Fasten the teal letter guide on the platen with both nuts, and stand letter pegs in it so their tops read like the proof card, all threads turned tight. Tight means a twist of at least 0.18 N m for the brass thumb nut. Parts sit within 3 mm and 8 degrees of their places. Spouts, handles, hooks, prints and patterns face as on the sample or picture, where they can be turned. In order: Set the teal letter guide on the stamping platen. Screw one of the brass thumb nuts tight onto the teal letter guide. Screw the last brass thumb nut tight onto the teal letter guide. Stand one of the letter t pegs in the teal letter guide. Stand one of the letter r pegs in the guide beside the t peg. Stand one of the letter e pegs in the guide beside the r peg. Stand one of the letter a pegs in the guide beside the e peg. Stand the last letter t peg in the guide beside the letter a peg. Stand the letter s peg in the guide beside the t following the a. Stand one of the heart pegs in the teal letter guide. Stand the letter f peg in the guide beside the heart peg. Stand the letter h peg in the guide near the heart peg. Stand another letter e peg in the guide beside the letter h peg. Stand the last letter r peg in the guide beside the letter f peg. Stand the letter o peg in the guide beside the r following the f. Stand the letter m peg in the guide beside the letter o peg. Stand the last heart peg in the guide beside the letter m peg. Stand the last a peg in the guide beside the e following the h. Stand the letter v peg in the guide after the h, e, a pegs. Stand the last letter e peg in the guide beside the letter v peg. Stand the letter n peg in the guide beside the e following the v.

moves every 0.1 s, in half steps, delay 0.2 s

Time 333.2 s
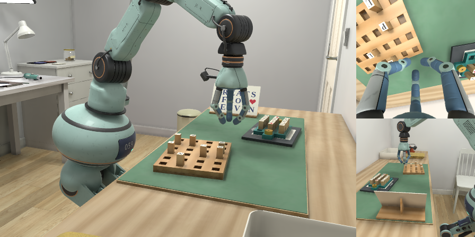C514 R538558489501600502593499536024t500480647i518510647m483510646e485465551

R426502414500544502500
R428502414500544502500
R428500414498544502500
R434500420498542500500
R440504428498538500500
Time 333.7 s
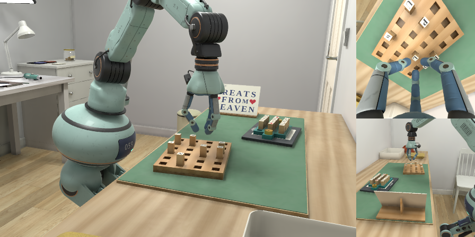C514 R520559468500600502600500498024t500480647i518510647m483510646e480469539

R454512446498528502500
R470524466500518502500
R484528482500510500500
R494524494
R500514500
